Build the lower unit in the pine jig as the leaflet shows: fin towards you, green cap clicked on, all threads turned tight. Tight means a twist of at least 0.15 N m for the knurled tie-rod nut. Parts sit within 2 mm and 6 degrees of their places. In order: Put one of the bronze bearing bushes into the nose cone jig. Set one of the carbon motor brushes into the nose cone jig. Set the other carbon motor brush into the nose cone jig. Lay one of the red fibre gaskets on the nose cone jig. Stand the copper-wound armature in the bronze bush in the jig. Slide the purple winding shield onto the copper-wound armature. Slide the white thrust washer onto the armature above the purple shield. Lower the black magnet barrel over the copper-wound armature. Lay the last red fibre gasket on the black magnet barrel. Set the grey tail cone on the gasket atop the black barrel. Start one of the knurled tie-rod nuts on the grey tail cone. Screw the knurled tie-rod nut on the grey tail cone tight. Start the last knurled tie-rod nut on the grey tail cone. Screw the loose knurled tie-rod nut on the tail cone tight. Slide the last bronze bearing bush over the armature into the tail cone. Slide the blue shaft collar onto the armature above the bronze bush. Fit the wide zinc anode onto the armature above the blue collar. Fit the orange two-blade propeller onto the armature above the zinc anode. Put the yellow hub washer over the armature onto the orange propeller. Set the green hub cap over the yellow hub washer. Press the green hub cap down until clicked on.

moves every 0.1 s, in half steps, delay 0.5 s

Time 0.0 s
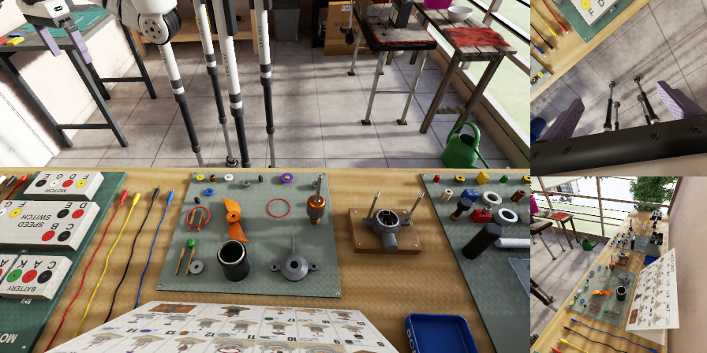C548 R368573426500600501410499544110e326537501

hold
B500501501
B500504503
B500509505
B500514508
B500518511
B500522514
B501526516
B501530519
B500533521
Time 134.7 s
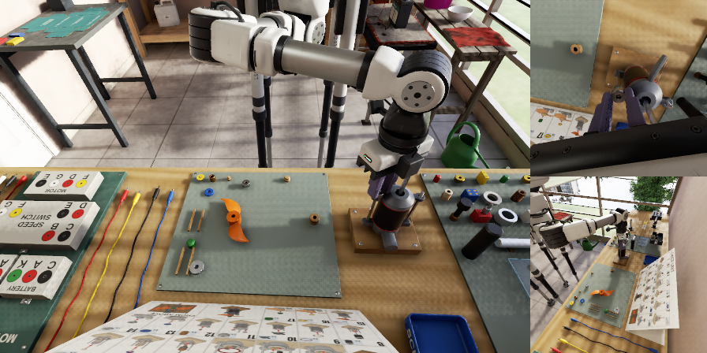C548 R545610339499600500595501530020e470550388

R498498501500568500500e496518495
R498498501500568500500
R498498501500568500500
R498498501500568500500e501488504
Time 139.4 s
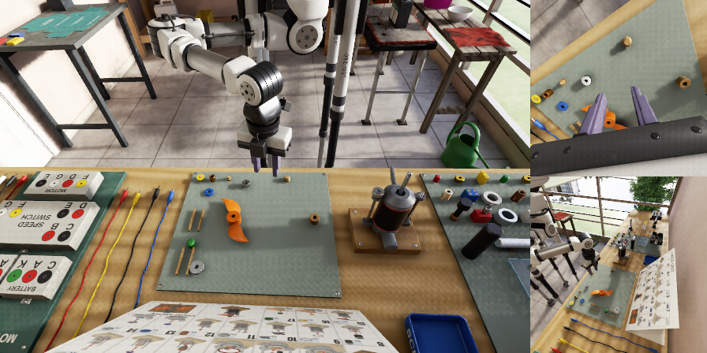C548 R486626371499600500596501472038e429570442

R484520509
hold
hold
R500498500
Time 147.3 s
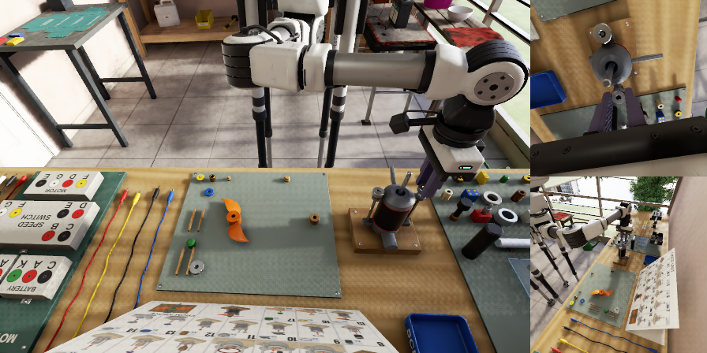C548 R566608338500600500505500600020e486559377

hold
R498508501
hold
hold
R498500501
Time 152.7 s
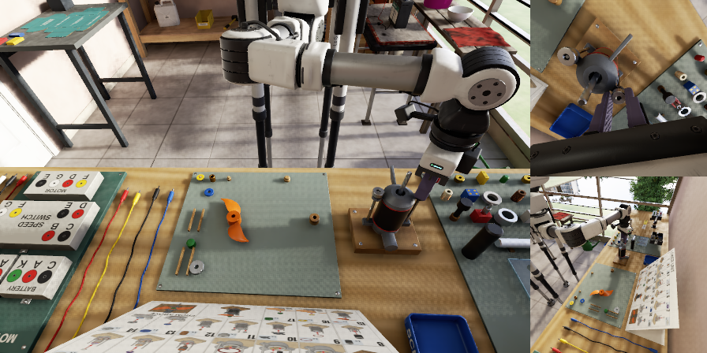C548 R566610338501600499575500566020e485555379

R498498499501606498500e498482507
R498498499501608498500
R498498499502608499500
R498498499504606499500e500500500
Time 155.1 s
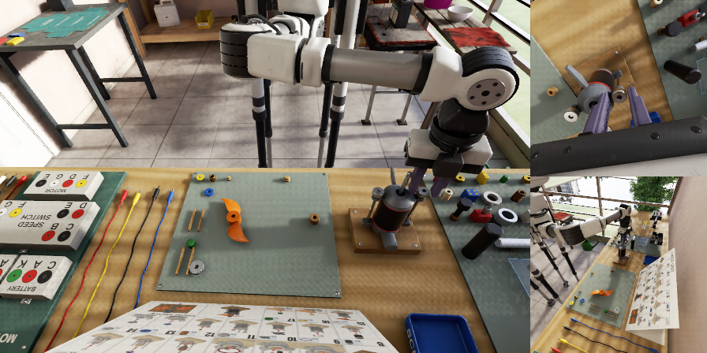C548 R566610338501600500600499494029e485556379

R500500500499394502500
R502500499499394502500
R502500499498394501500
R500500500498394501500
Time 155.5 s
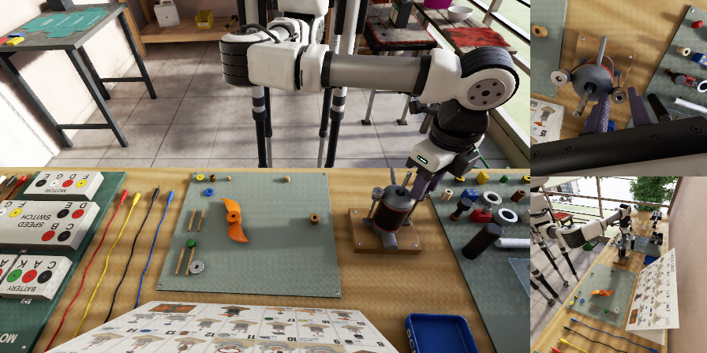C548 R566610338502600499575499566029e484559378

R498500501498394501500
R501500502498400501500
R501500502498436501500
R500500500
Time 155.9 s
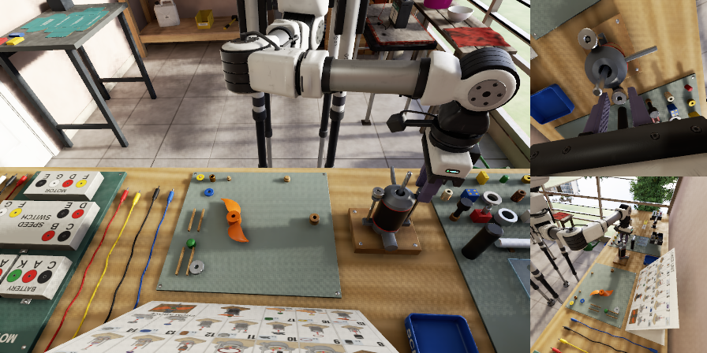C548 R566610338501600499506500600029e485562377

hold
R500500500500500500482
R500500500
hold
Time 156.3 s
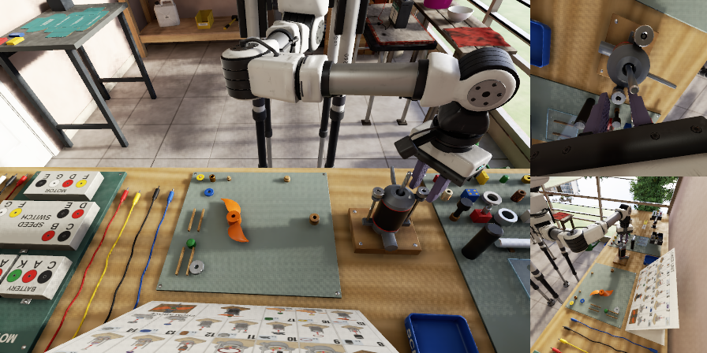C548 R566610338502600500438501578029e485564377

hold
hold
hold
R498500501500508500500
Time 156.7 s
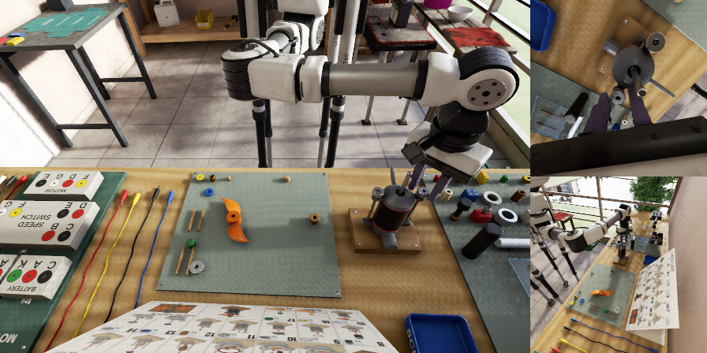C548 R566610338502600499434502575029e485564377

R498500501502544499500e498502501
R500500500502584499500
R500500500502602499500
R500500500502606499500
R500500500504606499500
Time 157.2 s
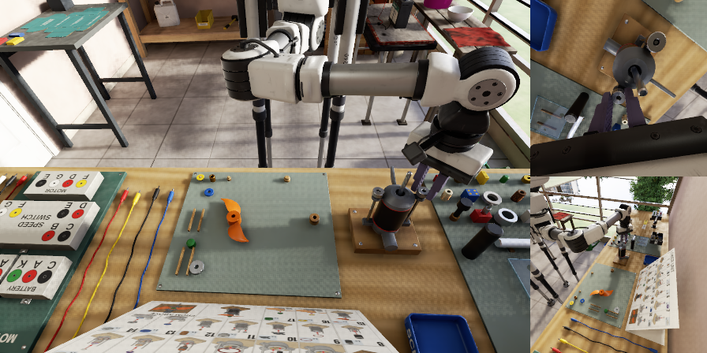C548 R566610338502600499435502576020e485564377

R500500500504606499500
R500500500504606499500
R500500500501606498500e497490503
R500500500501606498500
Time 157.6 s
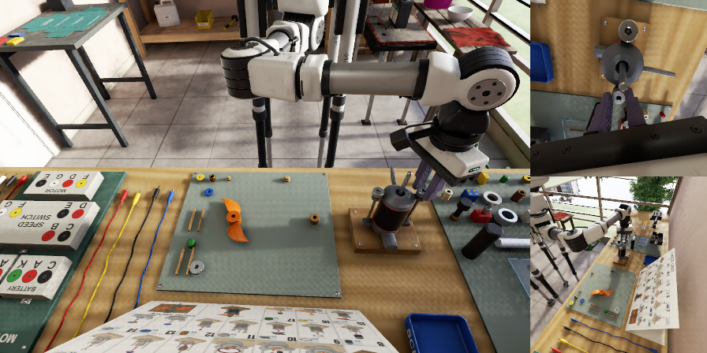C548 R566610338501600499489501599020e485562377

R499500498504606499500
R499500498504606499500
R499500498502606499500
R498500499501608498500
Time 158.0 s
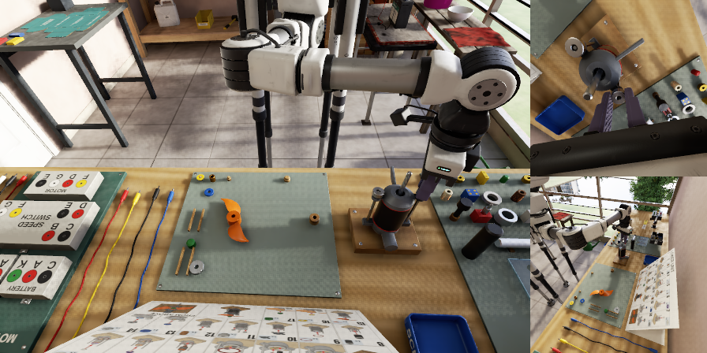C548 R566610338501600499562500578020e485559378

R498500499501608498500e497486505
R498500499502606499500
R498500499502606499500
R498498499502606499500
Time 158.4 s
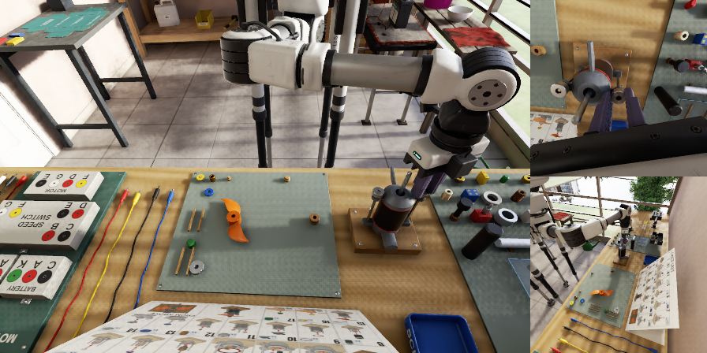C548 R566610338501600500599499511020e485555378

R498498499502606499500
R498498499504606499500
R498498499502600499500
R498498499502564499500
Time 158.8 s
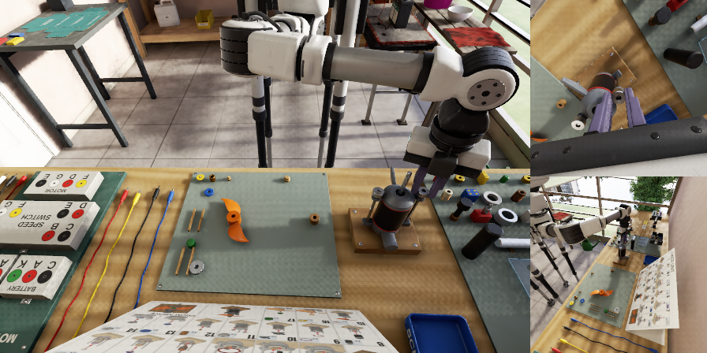C548 R566610338502600499578498438020e485551379

hold
hold
hold
R496498499500500500510
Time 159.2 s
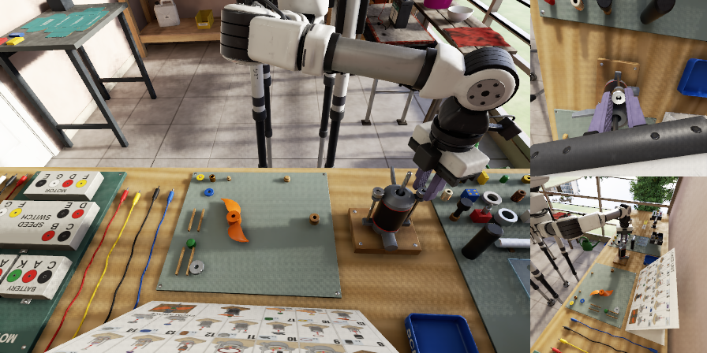C548 R566610338502600500512499401020e486546381

R496498499500500500509
hold
hold
hold
hold
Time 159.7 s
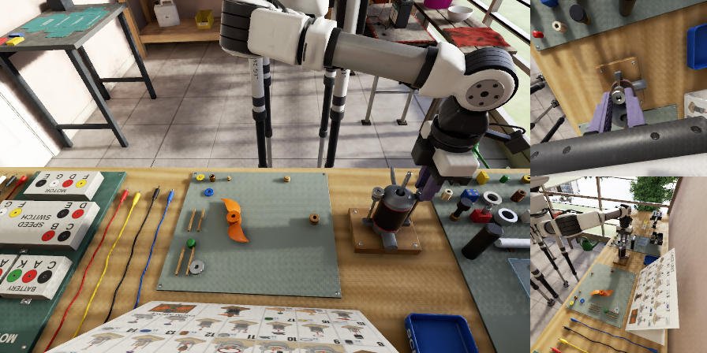C548 R566610338502600499492500400020e486545381

R502500501499476502500
R502500501499434502500e498522492
R500500500498404501500
R498502499498396501500
R500502500498394501500
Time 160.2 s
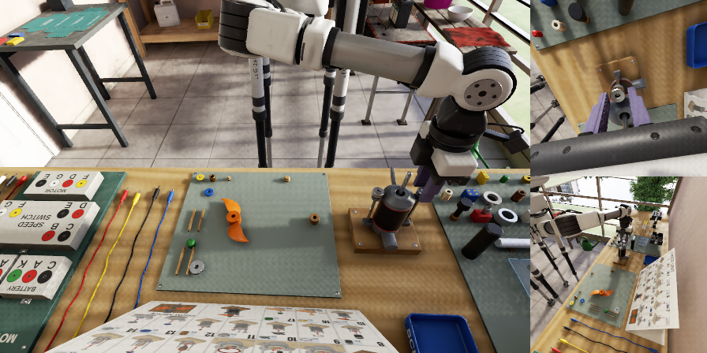C548 R566610338502600499492500400029e486545381

R500500500496394501500
R502500499496394501500
R500500500497394503500
R499502498499394502500
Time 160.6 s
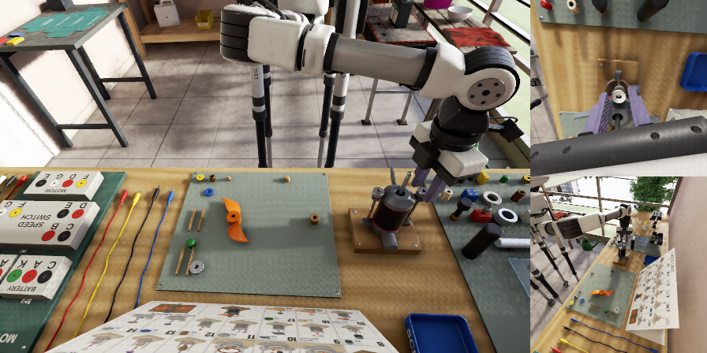C548 R566610338502600499542499409029e485550380

R499502498498394501500
R499502498498394501500
R500502500496394501500
R500502500496394501500
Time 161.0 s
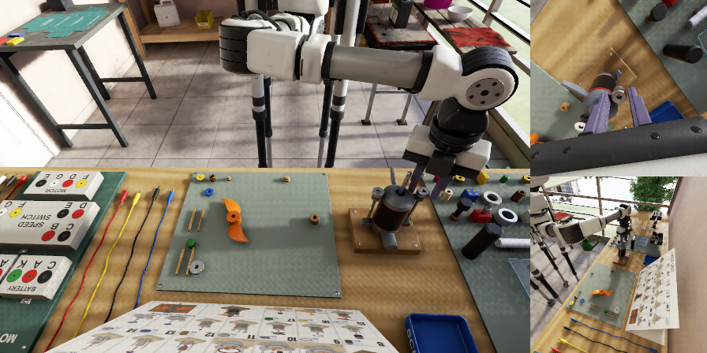C548 R566610338502600499594498466029e485554379

R500502500498394501500e499522496
R500500500498394501500
R500500500498394501500
R500498500496394501500
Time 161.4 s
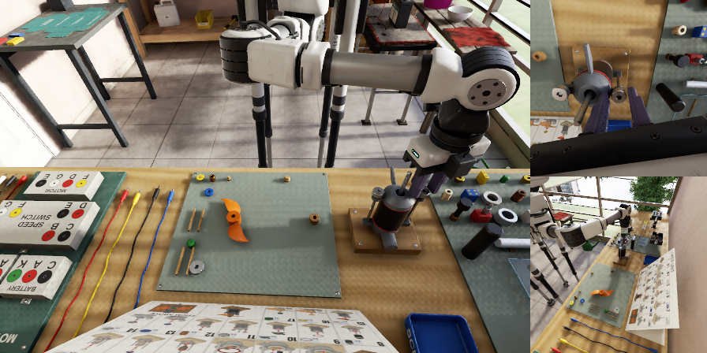C548 R566610338501600500591499542028e485558378

R501500502496394501500
R500500500499394502500
R500500500499394502500
R502500499498416501500
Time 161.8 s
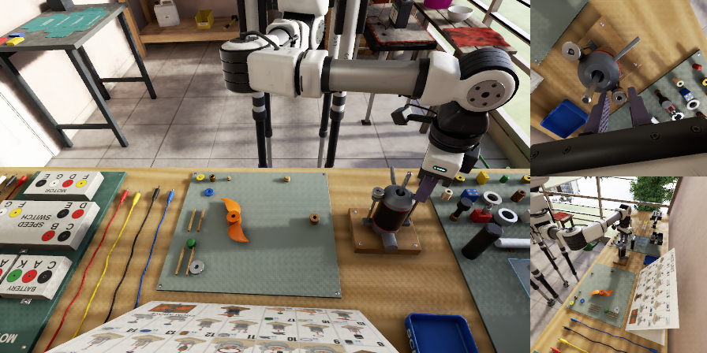C548 R566610338502600499535500594029e485561377

R500500500498458501500
hold
hold
R500500500502500499482
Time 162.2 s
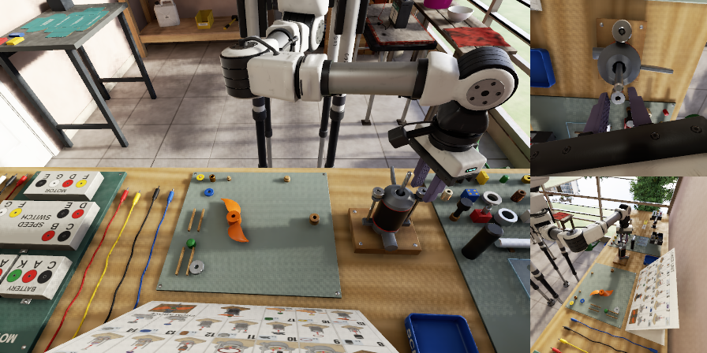C548 R566610338501600500458501591029e485563377

hold
hold
hold
hold
